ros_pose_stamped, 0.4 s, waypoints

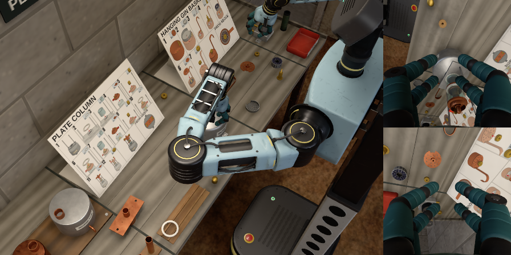R 470 -351 241, 32 -9 -94, 87 41 26, 22, tips 19 -19 131, 19 19 131, -19 19 131, -19 -19 131. L 378 126 259, 10 -4 -99, 91 40 8, 28, tips 19 23 131, 19 -21 130, -19 -21 131, -19 21 131. Base. Camera -19 843 1358, 32 -48 -82, -83 -56 0
right_pose: {position: {x: 0.4702, y: -0.3507, z: 0.2412}, orientation: {x: 0.539, y: 0.825, z: 0.053, w: 0.160}}
right_gripper: {position: 0.0216}
right_thumb: {thumb_x: 0.0189, thumb_y: -0.0188, thumb_z: 0.1312}
right_index: {index_x: 0.0186, index_y: 0.0189, index_z: 0.1312}
right_middle: {middle_x: -0.0186, middle_y: 0.0189, middle_z: 0.1309}
right_ring: {ring_x: -0.0186, ring_y: -0.0189, ring_z: 0.1309}
left_pose: {position: {x: 0.3781, y: 0.1265, z: 0.2591}, orientation: {x: 0.546, y: 0.836, z: 0.011, w: 0.053}}
left_gripper: {position: 0.0279}
left_thumb: {thumb_x: 0.0190, thumb_y: 0.0227, thumb_z: 0.1309}
left_index: {index_x: 0.0186, index_y: -0.0214, index_z: 0.1304}
left_middle: {middle_x: -0.0186, middle_y: -0.0212, middle_z: 0.1305}
left_ring: {ring_x: -0.0186, ring_y: 0.0211, ring_z: 0.1306}
base: {forward: 0.0000, left: 0.0000, turn_left: 0.000}

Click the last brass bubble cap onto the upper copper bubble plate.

right_pose: {position: {x: 0.4707, y: -0.3511, z: 0.2407}, orientation: {x: 0.539, y: 0.825, z: 0.052, w: 0.160}}
right_gripper: {position: 0.0218}
right_thumb: {thumb_x: 0.0188, thumb_y: -0.0189, thumb_z: 0.1312}
right_index: {index_x: 0.0186, index_y: 0.0194, index_z: 0.1314}
right_middle: {middle_x: -0.0186, middle_y: 0.0189, middle_z: 0.1311}
right_ring: {ring_x: -0.0186, ring_y: -0.0189, ring_z: 0.1311}
left_pose: {position: {x: 0.3426, y: 0.1727, z: 0.1448}, orientation: {x: 0.244, y: 0.968, z: 0.004, w: 0.062}}
left_gripper: {position: 0.0307}
left_thumb: {thumb_x: 0.0191, thumb_y: 0.0236, thumb_z: 0.1312}
left_index: {index_x: 0.0186, index_y: -0.0235, index_z: 0.1309}
left_middle: {middle_x: -0.0186, middle_y: -0.0234, middle_z: 0.1311}
left_ring: {ring_x: -0.0186, ring_y: 0.0232, ring_z: 0.1312}
base: {forward: 0.0001, left: 0.0000, turn_left: 0.000}
